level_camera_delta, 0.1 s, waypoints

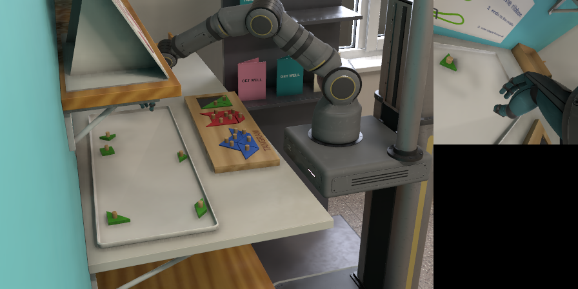R -232 660 1620, 0 100 1, -65 -1 76, 23, tips 13 21 105, 20 57 105, 5 57 105. Base. Camera 736, -1 44 90, 100 3 0

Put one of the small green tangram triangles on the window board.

R423508449500454500501t500499500i500500500m500499500 B500499500
